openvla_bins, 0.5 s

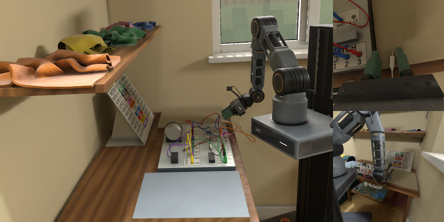R 301 18 1873, -79 54 28, 12 -31 94, 34. Base. Camera 676, -6 -95 -31

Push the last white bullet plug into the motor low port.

130 132 130 129 137 131 45 128 128 128
